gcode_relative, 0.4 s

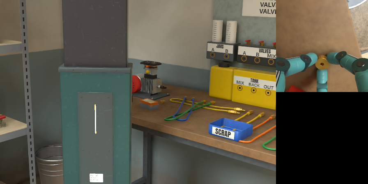R 387 30 17, 0 0 -100, 4 100 0, 20, tips 0 -18 153, 16 9 153, -16 9 153. Base. Camera -1410 -169 505, 97 2 -24, 3 -100 1

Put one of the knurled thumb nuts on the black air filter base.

G91 G1 X0.0 Y0.0 Z0.0 A0.0 B0.0 C0.0 S2.6
M100 (thumb) 0.0 7.0 -4.7
M100 (index) -11.8 -7.0 -7.6
M100 (middle) 12.9 -7.7 -7.3
